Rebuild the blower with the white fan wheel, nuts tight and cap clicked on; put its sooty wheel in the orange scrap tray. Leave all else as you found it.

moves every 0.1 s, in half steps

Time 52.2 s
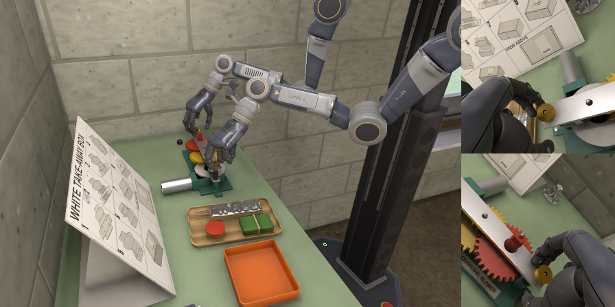C530 R481624507500600500419500441041t515520624i524573625m506580626r490540566l478539559e573596518 L502624448500600500581500559041t514479624i525421626m506426625r490460566l479461559e599586440

R470498487500526500500i500499500m501492498 L469498489500526500500i498508499m500501500
R454500532500534500500i500502500m500497499e474494515 L454498532500534500500i500502499
R466502561500534500500m500499500e487496515 L468500560500534500500
R504500555500532500500m500501500 L506500554500530500500i501499500m500499500
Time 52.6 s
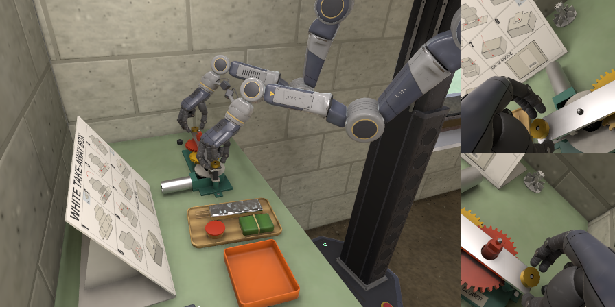C530 R474624512501600500408501460037t515520624i524573625m506572625r490540566l478539559e570595520 L495624453500600500592500539037t514480624i524428625m506428625r490460566l479461559e595583440

R534496522 L533498523
R533494480501490502500m500501500 L533496480501490502500
R523496455501468502500 L523496455501470502500
R533500445499458498500i501494500 L532502446500460500500
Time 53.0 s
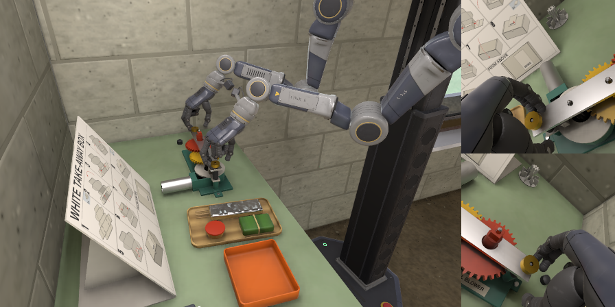C530 R478623511500600500409500458042t515520624i523582626m506574625r490540566l478539559e574596519 L499623452499600500591501542042t514479624i524427625m508419627r490460566l479461559e599586439

R533498455499466498500i501489499 L530500454500468500500m498510498
R505498464499490498500m501492499 L503500465499490498500i498506500
R470496490500512500500i500499500m500491499 L471498492499512498500i498508500m500501500
R454500535500526500500m500498500 L455500537499528498500i499502500
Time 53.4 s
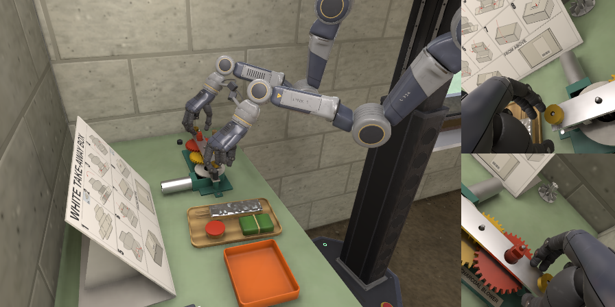C530 R478623504500600500413500451037t515520624i524571625m506573625r490540566l478539559e572596519 L500623446499600500587501549037t514480624i524427626m506428625r490460566l479461559e598586438

R467502563500532500500i500502500 L467500563500532500500
R506500554500528500500i500501500 L506498554500528500500i500499500
R533496523m500501500 L533498523m500499500
R533494480501488502500 L533498480501488502500
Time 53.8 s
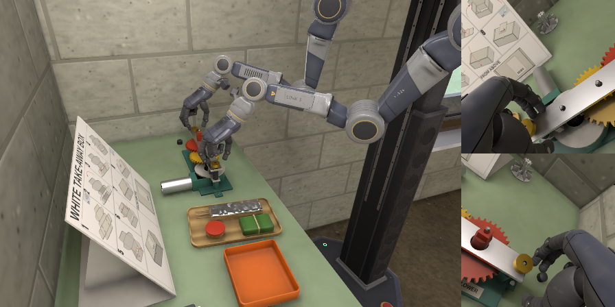C530 R477624515501600500405501468038t515520624i524574625m506573625r490540566l478539559e574596519 L498624456500600499595500531038t514480624i524427626m506427625r490460566l479461559e598585439

R525496453501468502500 L524498452501468502500
R532500443499458498500 L530502444500458500500m499506499
R532500453499466498500i501489499 L530500454500466500500m498510499
R505498464499490498500m501493499 L503500465499490498500i498506499m499505499
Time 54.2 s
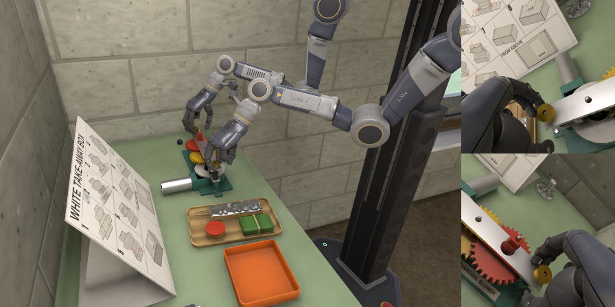C530 R481624506500600500415500447041t515520624i524574625m506580626r490540566l478539559e575596518 L502624447499600500585501553041t514479624i525421626m506427625r490460566l479461559e601587438

R475496484500510500500i500499500m501492498 L473498485499510498500i499507499m500501500
R465500514500516500500m500498499 L465498514500518500500i500502500m500499500
R476502528500516500500i500502500m499500500 L477500530500516500500
R490500520m500501500 L492500519500508500500i500499500m500499500
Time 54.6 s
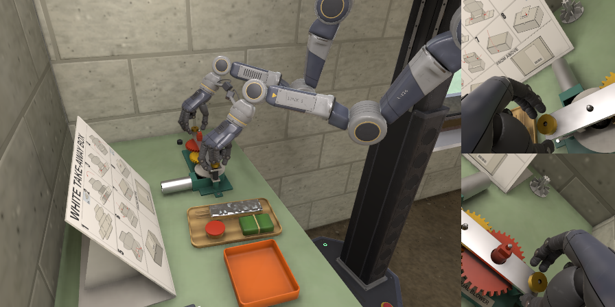C530 R475624507501600500410501456037t515520624i524573625m506573625r490540566l478539559e571595519 L497623448500600500590500544037t514480624i524427626m506427625r490460566l479461559e596585439

hold
hold
hold
L502498499
